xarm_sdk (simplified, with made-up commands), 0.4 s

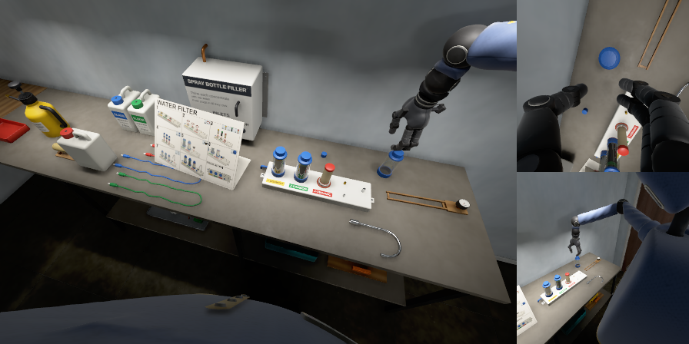R 866 -312 228, 16 -1 -99, -95 -28 -15, 52, tips 0 -38 177, 15 37 179, -15 37 178. Base. Camera 129 14 825, 58 17 -80, 28 -96 -1
arm.set_servo_cartesian([865.8, -312.2, 228.2, -171.2, -3.2, -74.0])
arm.set_gripper_position(290)
arm.move_thumb(0.0, -37.9, 177.0)
arm.move_index(15.2, 36.6, 178.6)
arm.move_middle(-15.2, 36.6, 178.3)
base.move(0.0, 0.0, 0.0)

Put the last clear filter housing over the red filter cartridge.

arm.set_servo_cartesian([883.8, -362.2, 196.8, -179.7, -0.1, -66.2])
arm.move_thumb(0.0, -38.1, 177.0)
arm.move_index(15.2, 36.7, 178.6)
arm.move_middle(-15.2, 36.7, 178.2)
base.move(0.0, -0.1, 0.0)
